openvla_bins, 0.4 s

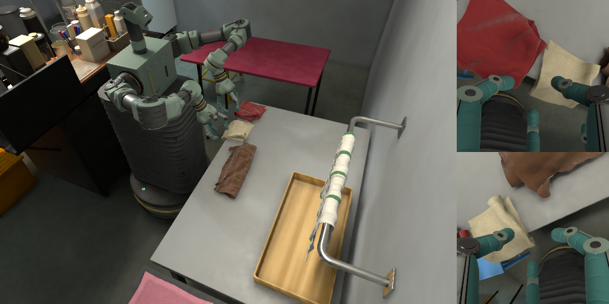R -44 -97 1366, 48 64 59, -87 43 24, 58, tips 0 -37 147, 32 19 146, -32 19 147. L 26 -220 1466, 38 81 44, 46 24 -85, 58, tips 0 37 147, 32 -19 147, -32 -18 147. Base. Camera 1769, -4 -68 -73

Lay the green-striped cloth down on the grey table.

126 117 113 128 128 128 106 128 128 128 128 128 128 128 128 128 129 114 118 128 128 128 107 128 129 128 129 128 128 127 128 128 128 128 128
